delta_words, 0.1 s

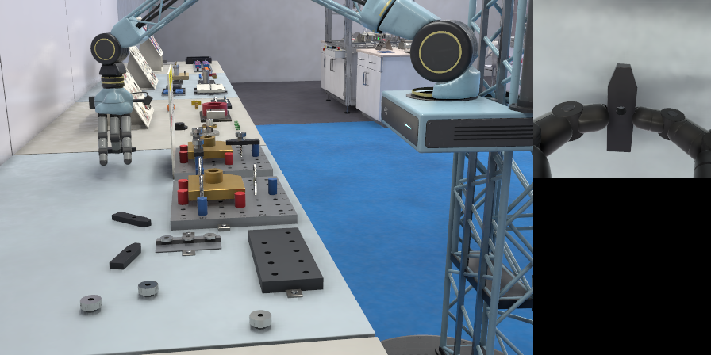R -414 377 1655, -1 100 0, 18 0 -98, 21, tips 0 -24 157, 30 107 170, 0 20 159, -30 107 170. Base. Camera 427, 0 27 96, 100 1 0

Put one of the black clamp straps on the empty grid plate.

R left 7 up 48 near 36 cw 5 close 15t500506497i500496502m500489495r500495503
